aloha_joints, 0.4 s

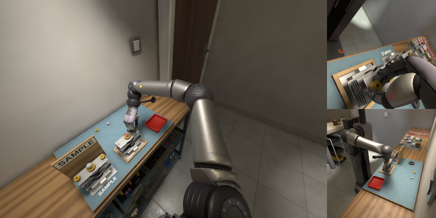R joints 118 49 50 76 149 86 74, 479 -211 121, -1 0 -100, -49 87 0, 12, tips 13 28 104, 20 53 105, 5 52 105, -9 34 51. Torso joints 764. Base. Camera 112 -60 584, 54 -51 -67, -69 -73 0
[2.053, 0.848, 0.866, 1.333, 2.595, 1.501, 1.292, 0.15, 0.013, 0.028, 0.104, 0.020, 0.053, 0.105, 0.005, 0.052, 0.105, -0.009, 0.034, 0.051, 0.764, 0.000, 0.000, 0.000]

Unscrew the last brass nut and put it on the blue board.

[1.961, 0.591, 0.926, 1.178, 2.336, 1.910, 0.490, 0.00, 0.013, 0.038, 0.101, 0.019, 0.046, 0.103, 0.005, 0.046, 0.103, -0.009, 0.035, 0.049, 0.764, 0.000, 0.000, 0.000]
